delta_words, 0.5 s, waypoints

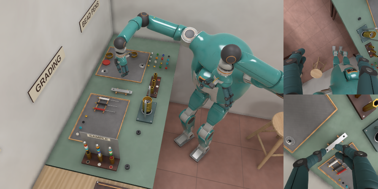R -115 1065 1122, 0 100 0, 64 0 -77, 21, tips 0 -20 145, 12 18 146, -12 19 146. L 335 777 679, 0 100 0, -65 0 76, 126, tips 0 75 145, 12 -74 147, -12 -74 147. Base. Camera 1222, 1 75 66, 100 -2 0

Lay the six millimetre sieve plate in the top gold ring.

R left 118 down 56 away 141 tipaway 0 open 1t500500500i500500500m500500500 L right 0 B500500500
